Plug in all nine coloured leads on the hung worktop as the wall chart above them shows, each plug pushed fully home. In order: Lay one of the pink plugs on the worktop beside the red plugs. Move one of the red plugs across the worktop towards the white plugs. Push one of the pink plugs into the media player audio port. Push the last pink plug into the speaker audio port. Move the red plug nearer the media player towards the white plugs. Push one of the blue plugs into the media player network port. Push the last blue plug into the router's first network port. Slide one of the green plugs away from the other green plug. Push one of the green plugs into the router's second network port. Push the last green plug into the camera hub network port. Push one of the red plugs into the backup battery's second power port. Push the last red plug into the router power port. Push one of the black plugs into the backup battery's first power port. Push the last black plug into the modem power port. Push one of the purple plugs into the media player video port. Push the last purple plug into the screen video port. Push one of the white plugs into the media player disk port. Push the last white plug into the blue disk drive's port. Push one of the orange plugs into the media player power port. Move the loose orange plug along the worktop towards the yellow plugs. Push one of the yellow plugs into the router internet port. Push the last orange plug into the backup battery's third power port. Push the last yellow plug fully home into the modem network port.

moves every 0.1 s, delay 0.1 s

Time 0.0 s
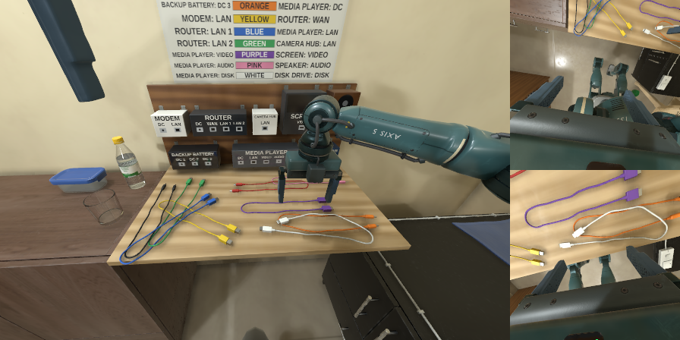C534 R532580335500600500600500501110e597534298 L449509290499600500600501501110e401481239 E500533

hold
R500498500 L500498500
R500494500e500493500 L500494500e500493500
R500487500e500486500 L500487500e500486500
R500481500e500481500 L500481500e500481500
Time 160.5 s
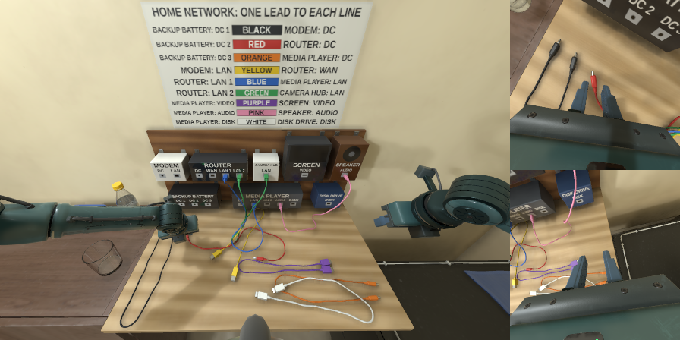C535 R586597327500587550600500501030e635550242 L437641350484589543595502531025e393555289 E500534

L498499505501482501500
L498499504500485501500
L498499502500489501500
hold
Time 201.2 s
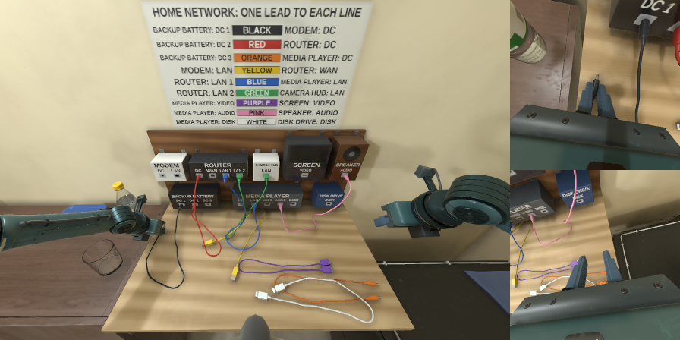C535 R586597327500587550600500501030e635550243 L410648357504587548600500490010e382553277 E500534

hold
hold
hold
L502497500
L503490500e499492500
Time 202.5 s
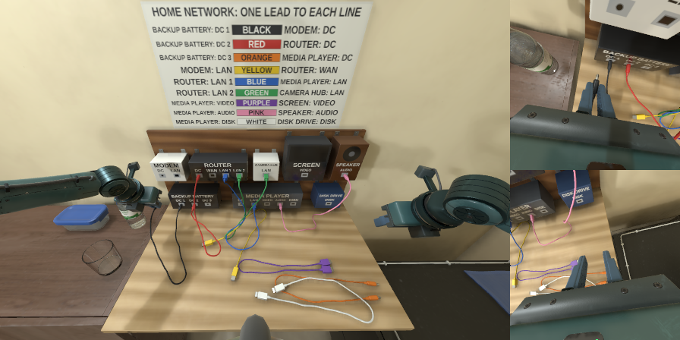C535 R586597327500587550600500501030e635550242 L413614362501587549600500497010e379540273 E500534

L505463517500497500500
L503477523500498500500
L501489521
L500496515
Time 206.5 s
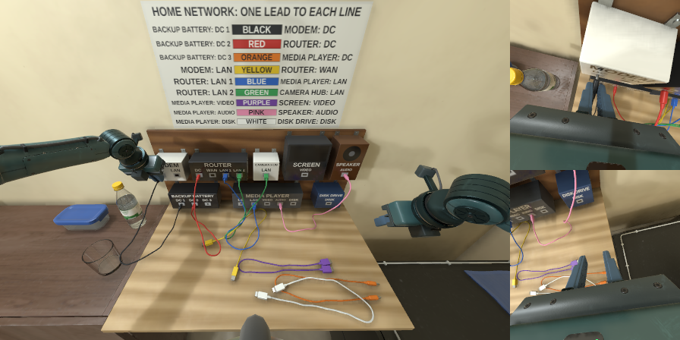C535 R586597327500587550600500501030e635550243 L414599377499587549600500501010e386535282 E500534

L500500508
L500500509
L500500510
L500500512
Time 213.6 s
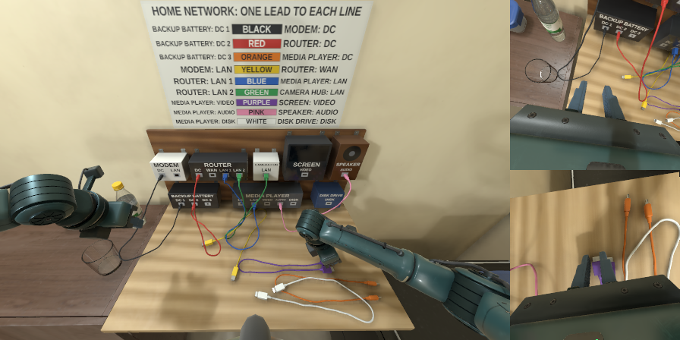C535 R563643328549587508516500401018e598590280 L421596325499587549600500501030e368541245 E500534

R505503501
R503504500
R502505500
R501506500
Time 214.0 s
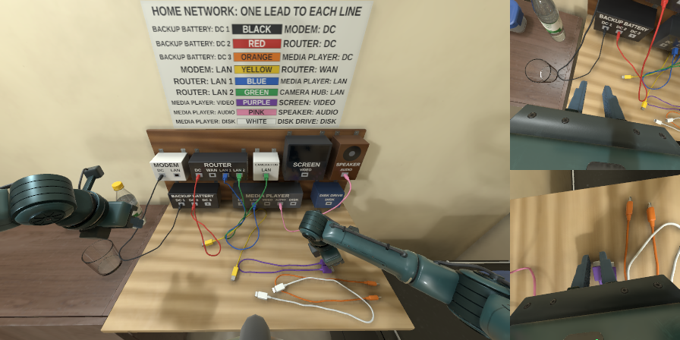C535 R565644328549587509517500401018e599590279 L421596325499587549600500501030e368541245 E500534

R501506500
R500506500
R500506500500499500500
R500506500
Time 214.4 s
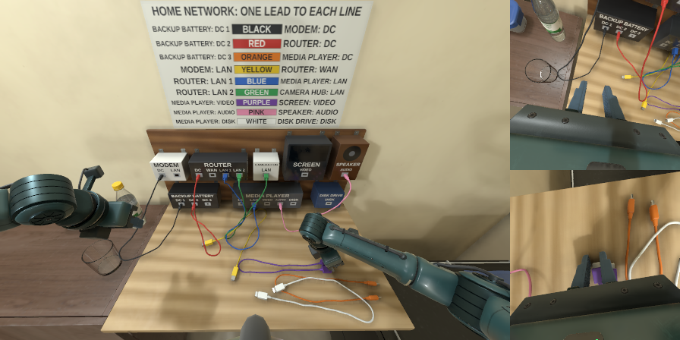C535 R566646328549587509517500401018e599591279 L421596325499587549600500501030e368541245 E500534

R500506500
R500500500
hold
hold
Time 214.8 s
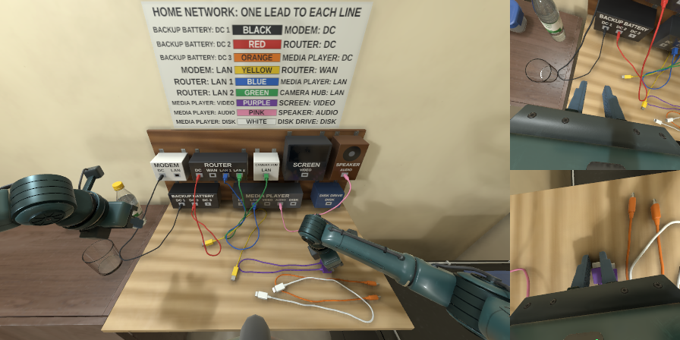C535 R566647328549587509518500402018e598591279 L421596325499587549600500501030e368541246 E500534

hold
hold
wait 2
R500501500500500500482
hold
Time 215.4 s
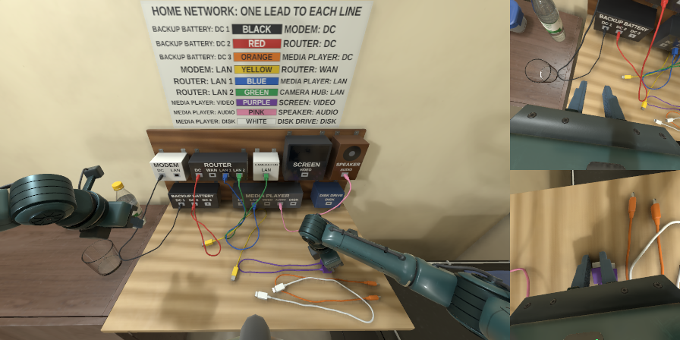C535 R566647328549587509518500402018e599591279 L421596325499587549600500501030e368541245 E500534

hold
hold
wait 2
R500500503
R499498507
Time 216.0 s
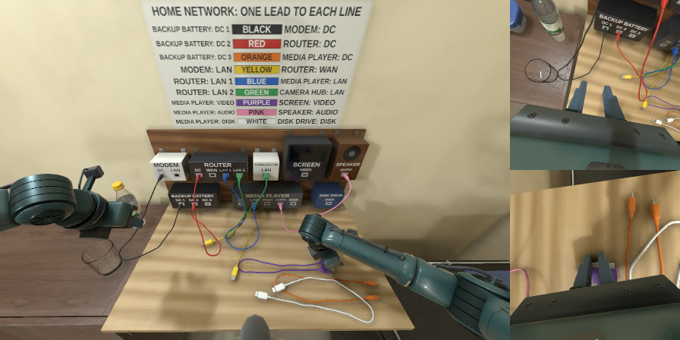C535 R566647328549587509518500402013e598591279 L421596325499587549600500501030e368541245 E500534

R498498513
R497499515
R498501513
R499502510
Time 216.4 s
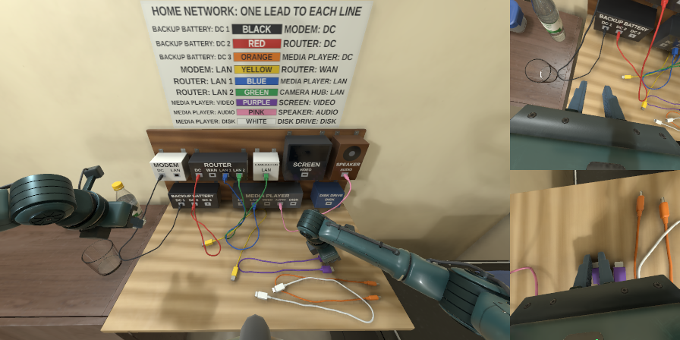C535 R565647333549587509518500402013e596591281 L421596325499587549600500501030e368541245 E500534

R499501505500500500500
hold
hold
hold
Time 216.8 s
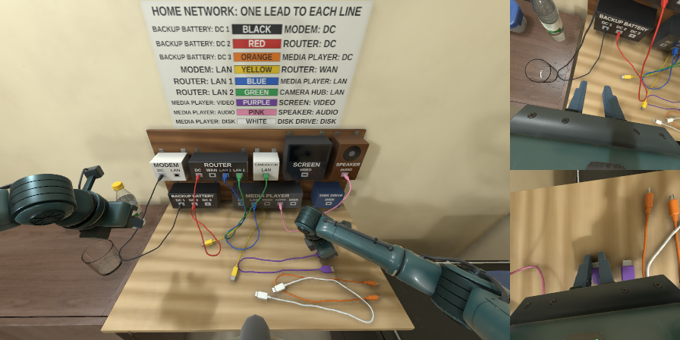C535 R564647335549587509518500402013e594591282 L421596325499587549600500501030e368541245 E500534

R500500500500500500512
hold
hold
hold
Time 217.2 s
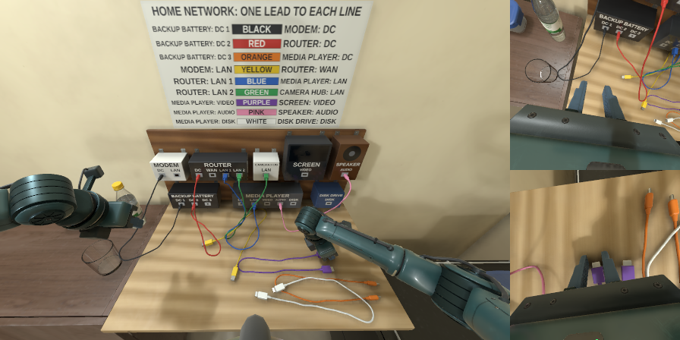C535 R564647335549587509518500402025e594591282 L421596325499587549600500501030e368541245 E500534

R500498500
R500495500
R499488500
R498480499
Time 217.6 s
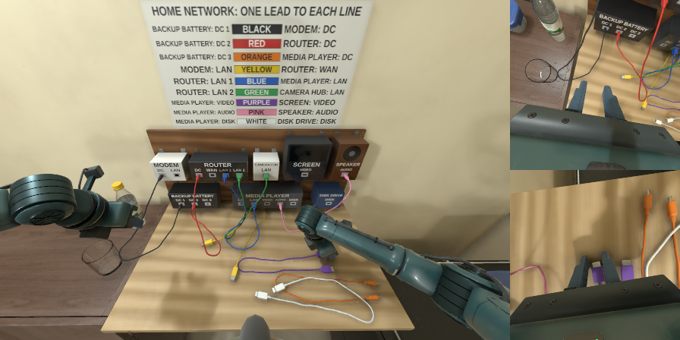C535 R564646335549587509518500402025e595591282 L421596325499587549600500501030e368541245 E500534

R492480499
R484488498
R481497497500500500508
R485502498
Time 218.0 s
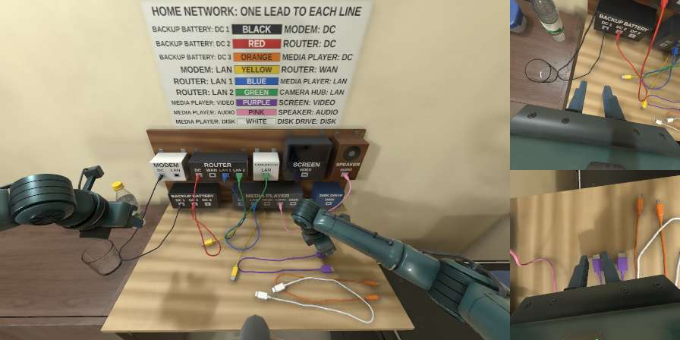C535 R560639334549587509518500402025e593590284 L421596325499587549600500501030e368541245 E500534

R492503499e494500504
hold
hold
hold
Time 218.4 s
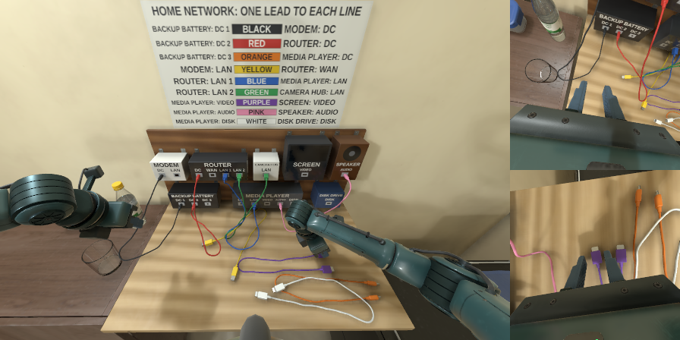C535 R557640334549587509518500402033e591590285 L421596325499587549600500501030e368541245 E500534

R500500500
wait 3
R500504499500501500497
R500508499500501500497
R499512500
R499513500
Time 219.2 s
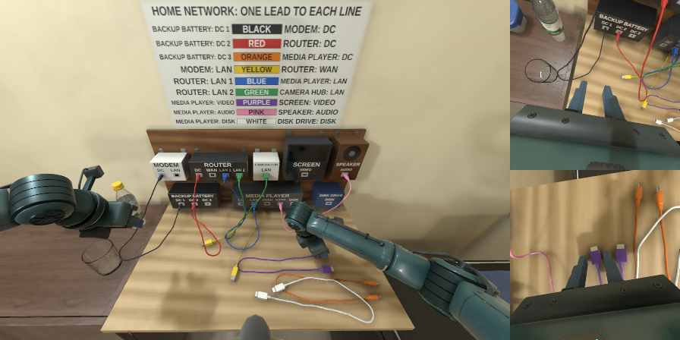C535 R557642334549587508517500401030e590591285 L421596325499587549600500501030e368541245 E500534

R500512500
R500509500
R500507500
R500506500
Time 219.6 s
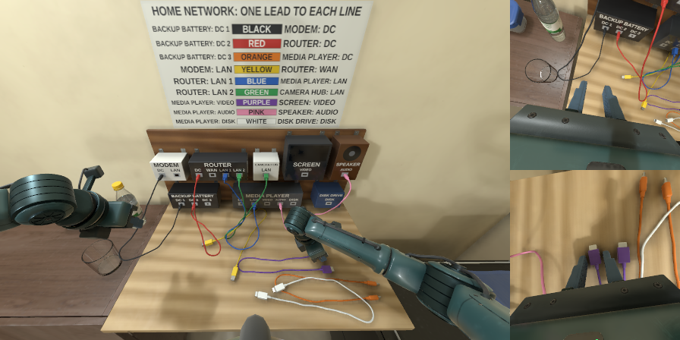C535 R557647334549587508517500401030e589592284 L421596325499587549600500501030e368541245 E500534

hold
hold
hold
R500503500500500500470
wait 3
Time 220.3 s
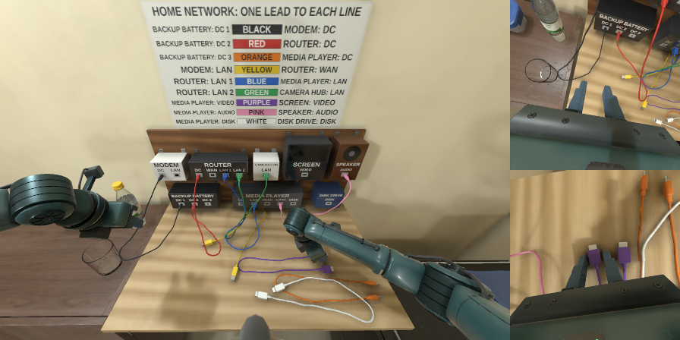C535 R557647334550586508517500401030e589593284 L421596325499587549600500501030e368541246 E500534

hold
hold
hold
hold
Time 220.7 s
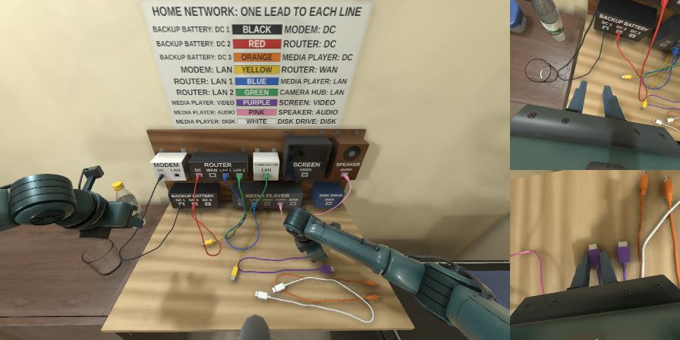C535 R557647334550586508517500401019e589593284 L421596325499587549600500501030e368541246 E500534

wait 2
R500497500
R500490501
R496479504500496500500
R491473506500492500500
R485476508500487500500e499488510
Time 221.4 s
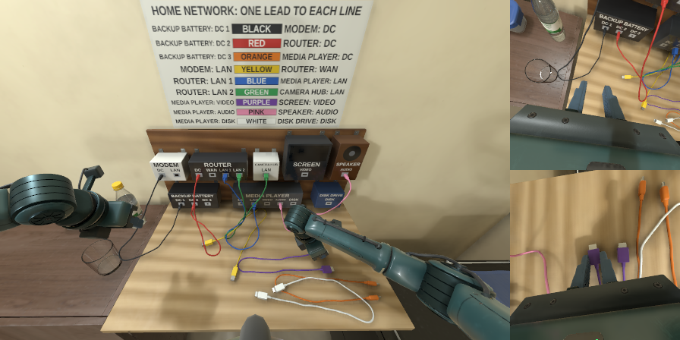C535 R556643334549587509519500402019e589591285 L421596325499587549600500501030e368541245 E500534

R482485508500483500500
R480491507500481499500
R480493506500482499500
R479495506500482500500
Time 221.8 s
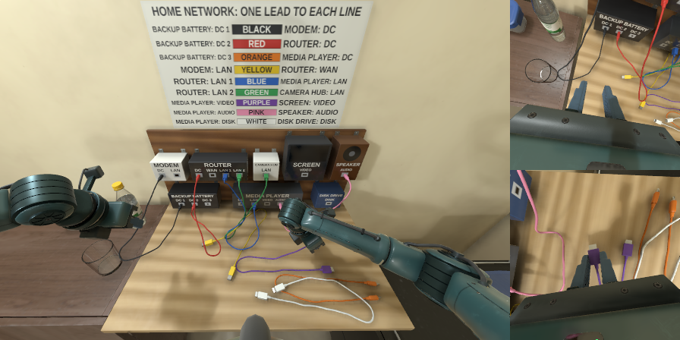C535 R549636337546586520541500409019e588588288 L421596325499587549600500501030e368541245 E500534

R479496506500481501500
R480497505500481500500
R479497505500482500500
R478497505500482500500e497494506
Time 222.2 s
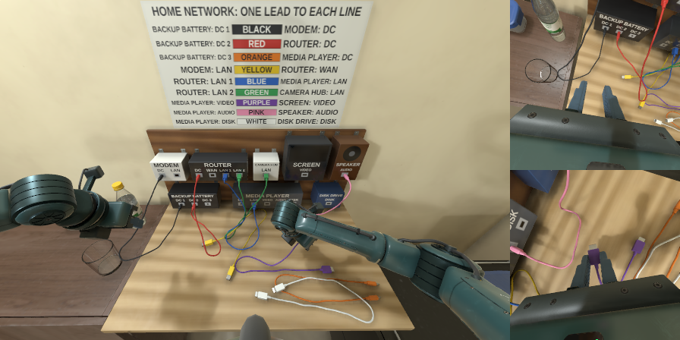C535 R540634340539586532564500423019e587586290 L421596325499587549600500501030e368541245 E500534

R479496505500482500500e498493506
R480496504500481500500e499494505
R479497504501481500500e498495504
R479497505501482500500
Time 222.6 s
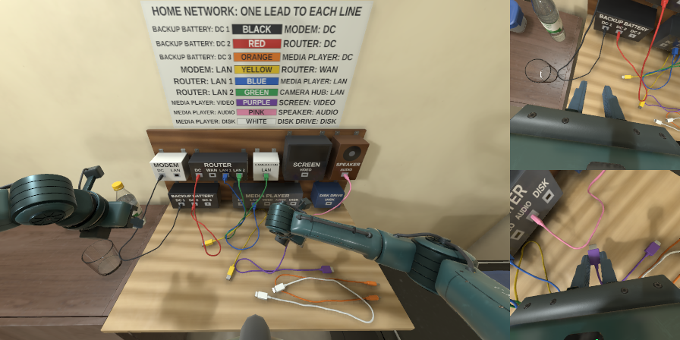C535 R531632342529586542582500443019e586584293 L421596325499587549600500501030e368541245 E500534

R478497506500482500500
R478497510500482501500
R479498514500482501500
R481501523500482500500
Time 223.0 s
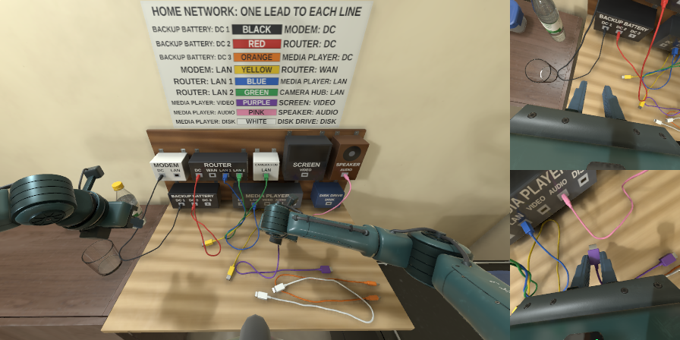C535 R522631344517586548594500467019e584582295 L421596325499587549600500501030e368541245 E500534

R482503532500483500500
R486505541500486500500e486491510
R490507544501490501500e484491510
R494508539501492501500
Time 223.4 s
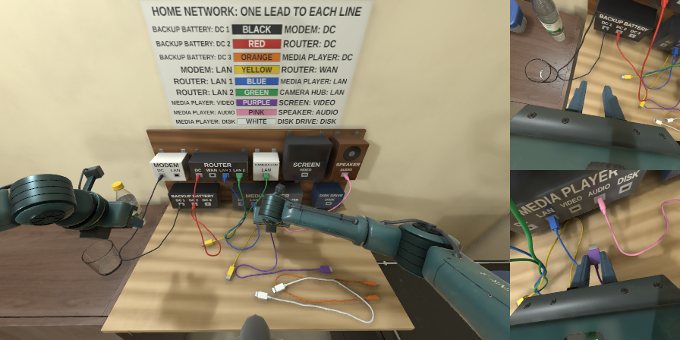C535 R514632357505586551600499491019e579579298 L421596325499587549600500501030e368541245 E500534

R498509531500494500500
R500507522500496500500
R500506515
R500503507501499500500
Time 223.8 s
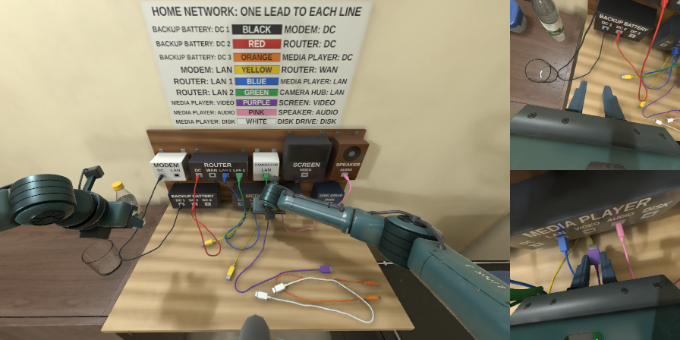C535 R512636371500586551600500500019e573578300 L421596325499587549600500501030e368541245 E500534

R500501502
hold
hold
hold
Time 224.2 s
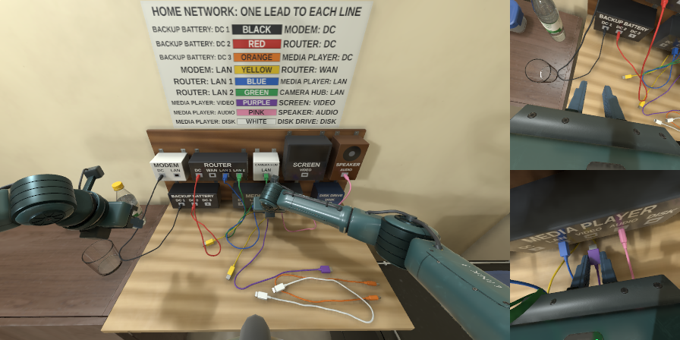C535 R512636373500585552600500501019e573578300 L421596325499587549600500501030e368541245 E500534

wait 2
R500500501499500500500
R500500503498500500500
R499500504498500500500
R500500504498500500500
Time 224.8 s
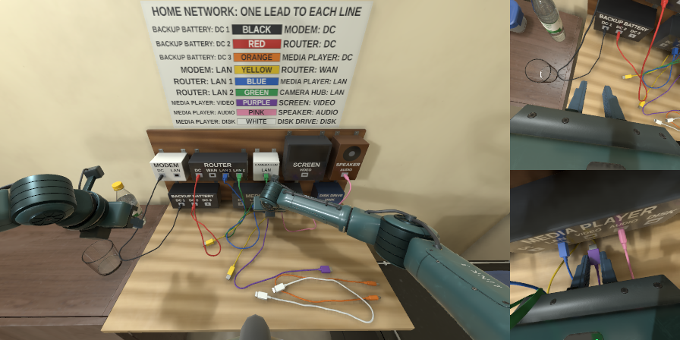C535 R513637373500586551600500501019e572577301 L421596325499587549600500501030e368541245 E500534

R501500505498500500500
R500500506498500500500
R500500506
R500500506
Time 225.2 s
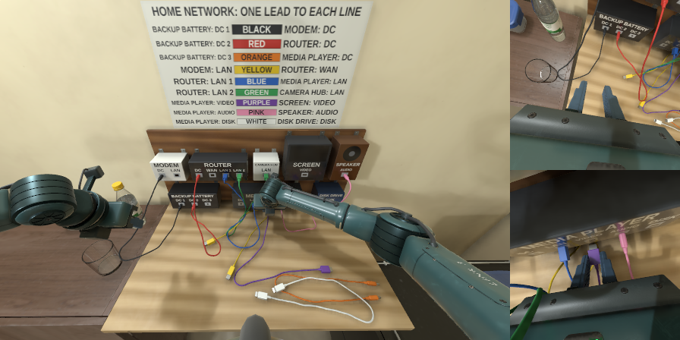C535 R513637375500588548600500501019e570577301 L421596325499587549600500501030e368541245 E500534

R500500505
R500500505
R500500506
R500500507
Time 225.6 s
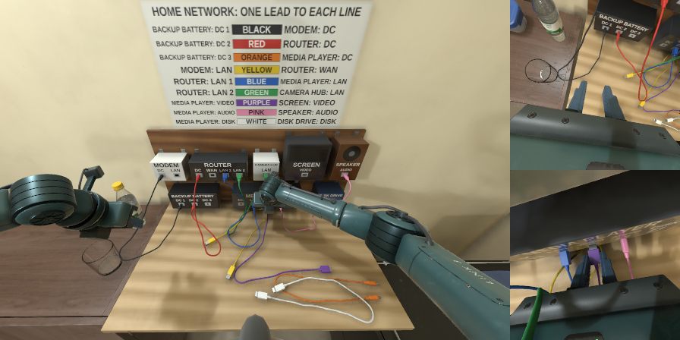C535 R512637378500588548600500501019e568576302 L421596325499587549600500501030e368541246 E500534

R500501508
R500501509
R501501510
R501501511
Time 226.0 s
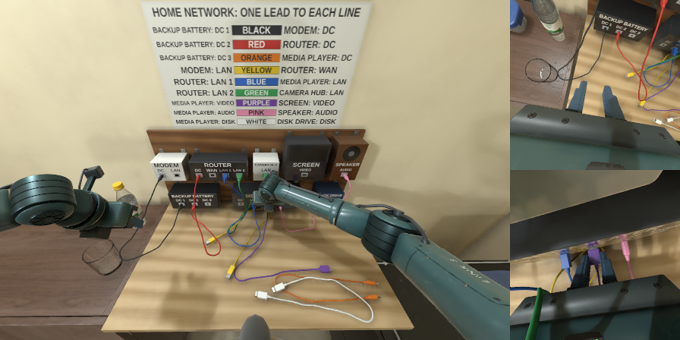C535 R512637379500588547600499501019e566576303 L421596325499587549600500501030e368541246 E500534

R500501510
R500501512501500501500
R500502502500500500500
R500501502501500500500
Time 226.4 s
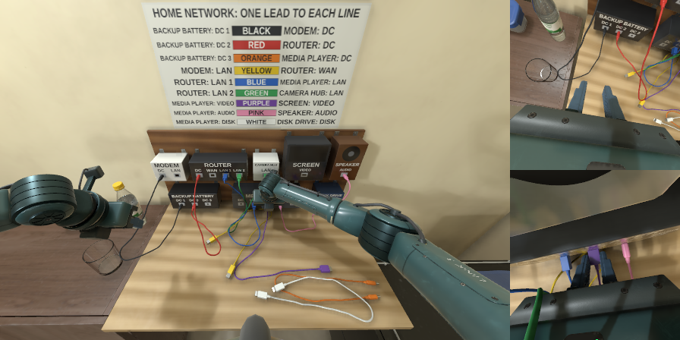C535 R512637381500589546600499501019e565576304 L421596325499587550600500501030e368541246 E500534

hold
hold
hold
hold
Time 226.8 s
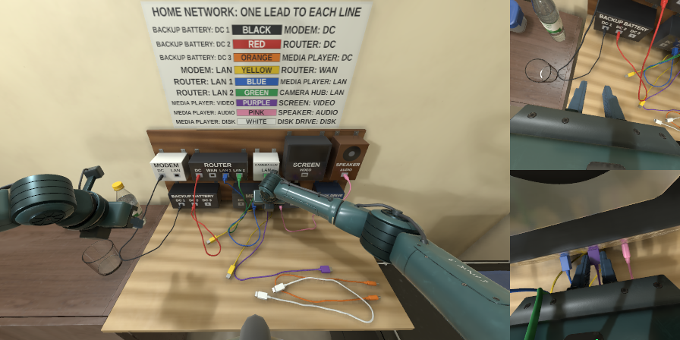C535 R512637380500588547600499501019e566576303 L421596325499587549600500501030e368541246 E500534

R500501501500500500500
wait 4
R500500500
hold
hold
hold
R500500500500500500512
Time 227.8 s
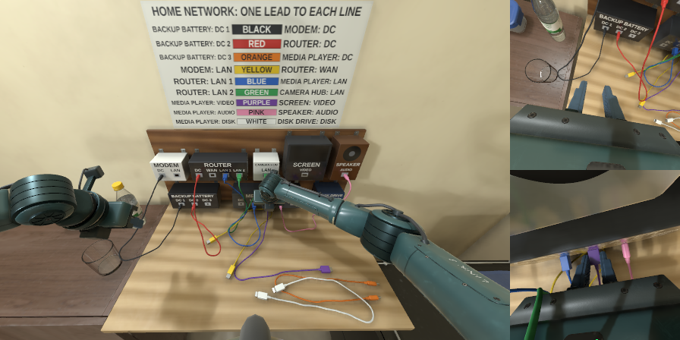C535 R513637379500588547600499501019e566576302 L421596325499587549600500501030e368541245 E500534

hold
hold
hold
R500499499
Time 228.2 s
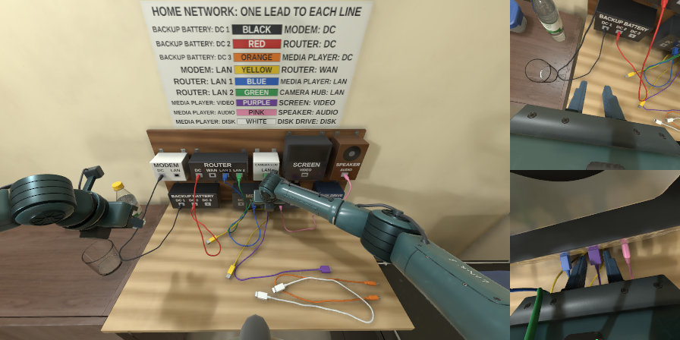C535 R512637379500588547600499502031e566576302 L421596325499587549600500501030e368541245 E500534

R500496497
R500489493501500501500
R500479485
R500470476
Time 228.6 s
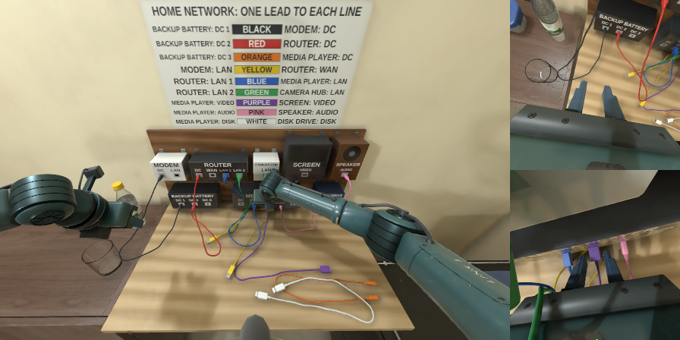C535 R513633377499588548600500502031e568576302 L421596325499587549600500501030e368541245 E500534

R500463469
R499462463500501500503
R501469457e522492497
R504481457500504499500e519495496
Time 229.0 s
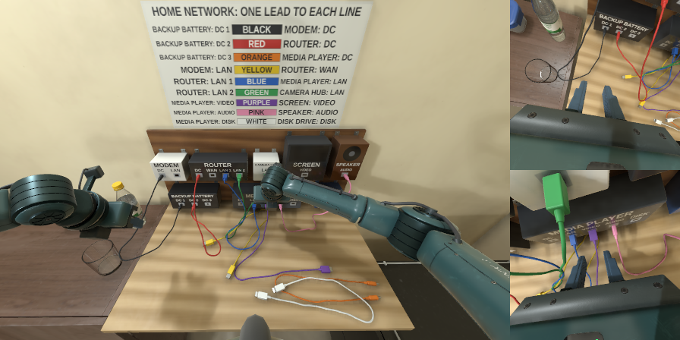C535 R513619363499588548600500501034e578573301 L421596325499587549600500501030e368541246 E500534

R511492464500510499500
R517501473500516500500
R519506480500519500500
R519508485500519500500
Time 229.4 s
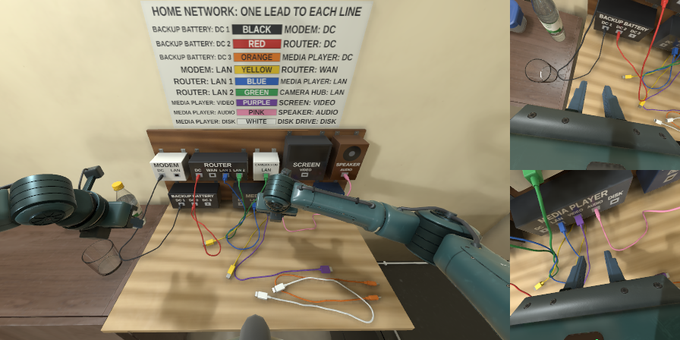C535 R518616349507588548599500484034e585573299 L421596325499587549600500501030e368541245 E500534

R519508487500519500500
R520508488500519499500
R519508489500519499500
R519508489500519500500
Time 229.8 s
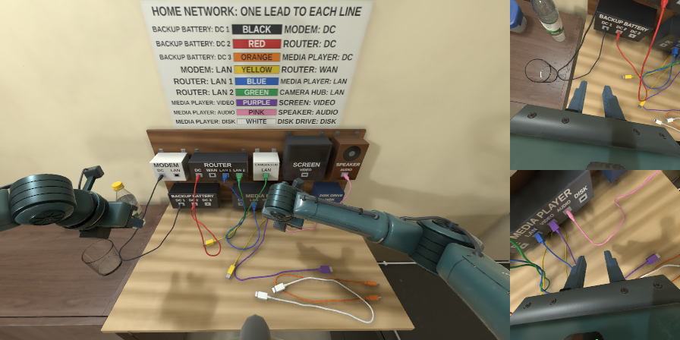C535 R526619344521587544591500458034e586577297 L421596325499587549600500501030e368541245 E500534

R518508488500518500500
R518507488500518499500e503505496
R518507488500519499500e503505496
R519508489500519500500e504505495
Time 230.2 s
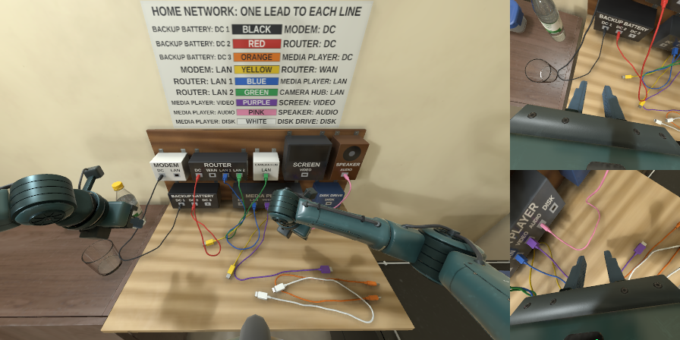C535 R534622339532587537576500435034e587580294 L421596325499587549600500501030e368541245 E500534

R519508489500518500500e506501496
R519508488500518500500e507497498
R518507488500519499500e507495500
R518508487500519499500e507494500
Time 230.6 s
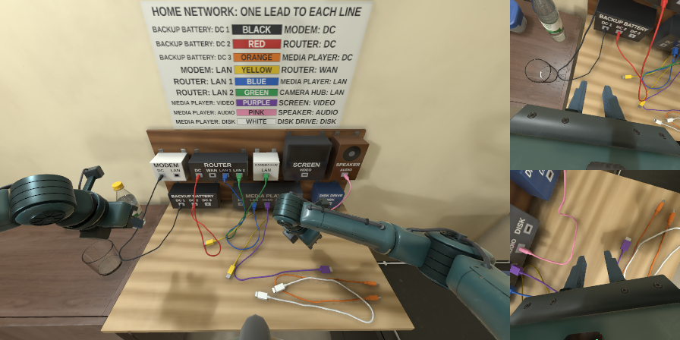C535 R542625334541587527555500417034e590581293 L421596325499587549600500501030e368541245 E500534

R518509487500519500500e508494499
R518510487500518500500e508495498
R517513486500518500500e508497497
R516516486500518500500e507500496
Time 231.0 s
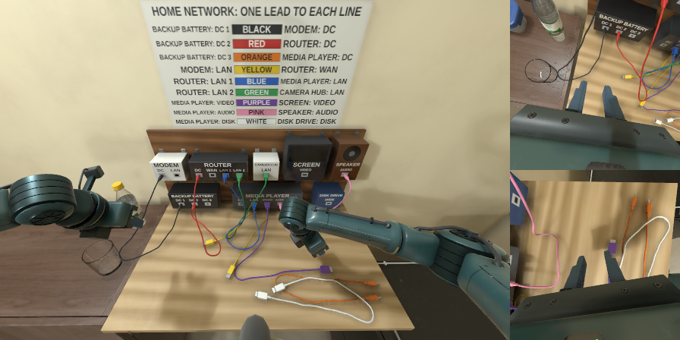C535 R550629329547587515530500405034e593578292 L421596325499587549600500501030e368541245 E500534

R516520485499517500500e507505493
R514521486500515500500
R509517490500510500500
R504512494500505500500
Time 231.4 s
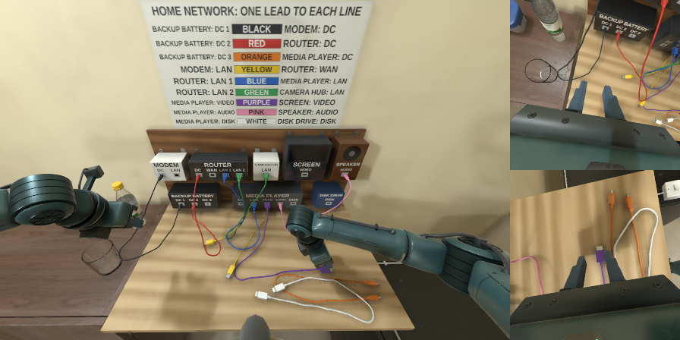C535 R556638323550587504507500400034e596580290 L421596325499587549600500501030e368541245 E500534

R502506497
hold
hold
hold
hold
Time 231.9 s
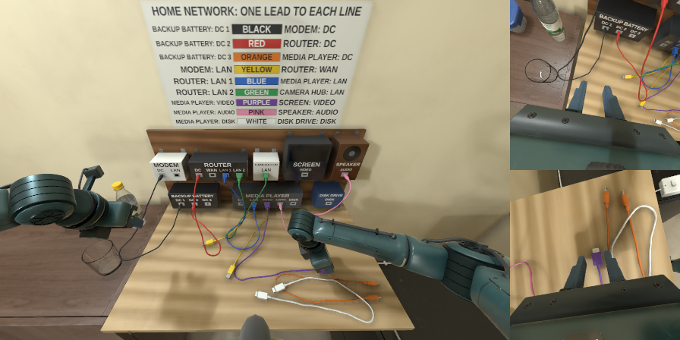C535 R557640322550587502505500400034e597582288 L421596325499587549600500501030e368541245 E500534

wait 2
R498502499500503500497
R496506499500505500500
R497511499
R499514500500501500500
R500513499
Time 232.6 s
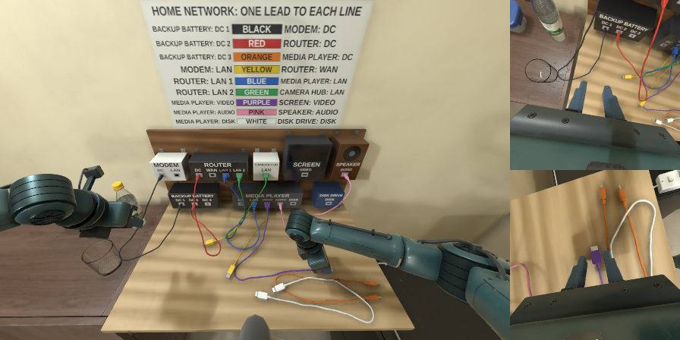C535 R556642321550587500500500400031e595583288 L421596325499587549600500501030e368541245 E500534

R500511500
R500508500
R500506500
hold
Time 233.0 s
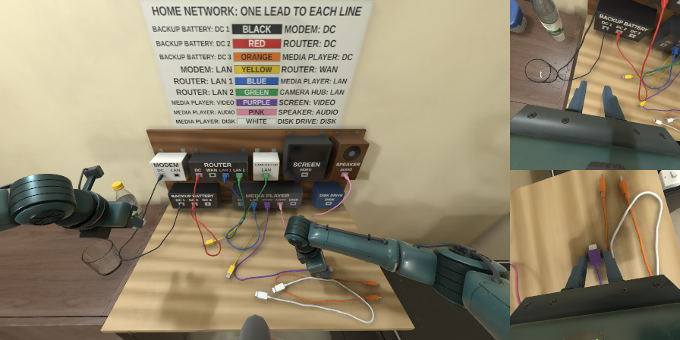C535 R556647321550587500500500400031e594585287 L421596325499587549600500501030e368541245 E500534

hold
hold
R500502500500500500469
hold
hold
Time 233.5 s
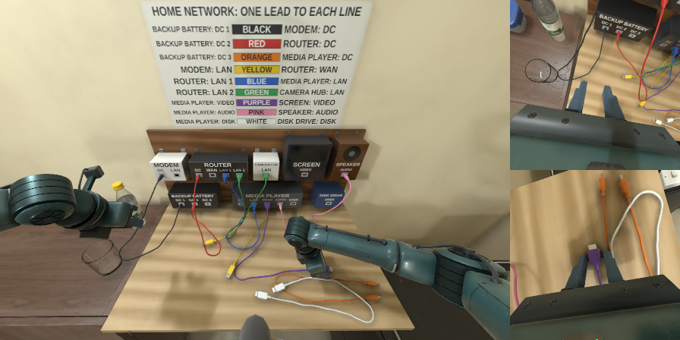C535 R556647321550586500500500400028e594585288 L421596325499587549600500501030e368541246 E500534

hold
R500502500
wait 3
R500496500
R500489501
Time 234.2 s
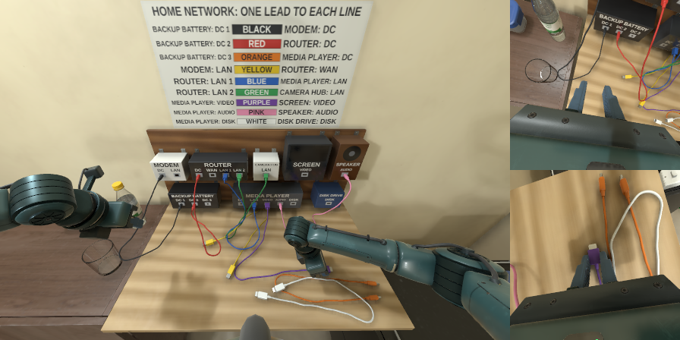C535 R556647321550586500500500400019e594585288 L421596325499587549600500501030e368541245 E500534

R500478505500496500500
R499472510500490500500e505483508
R498472515500485500500
R497476518500483499500
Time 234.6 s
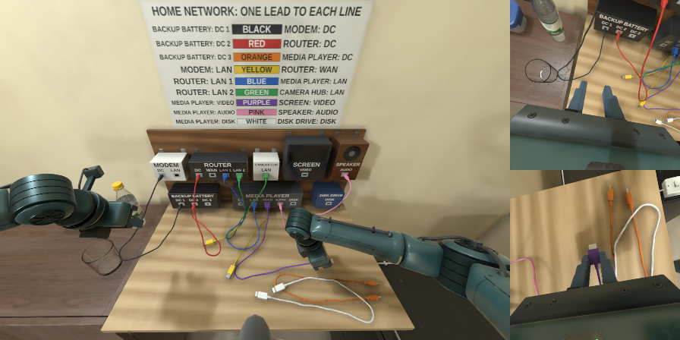C535 R556638324550587505510500400019e595582289 L421596325499587549600500501030e368541245 E500534

R497480520500482499500
R497482520500482500500
R497483520500481500500
R497483519500481500500
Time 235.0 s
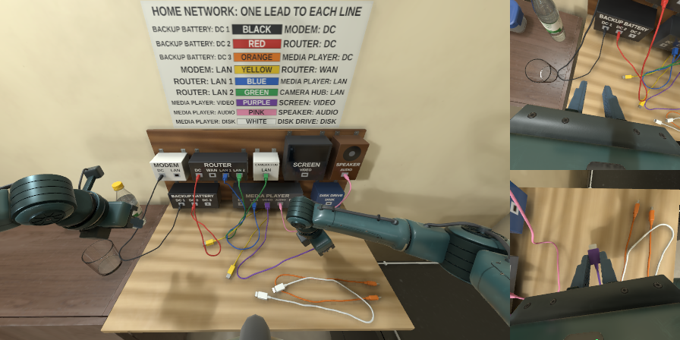C535 R554630331548586516533500405019e596575292 L421596325499587549600500501030e368541245 E500534

R497483519500481500500
R497483520500482500500
R496484519501482500500e505484503
R496483519501481500500
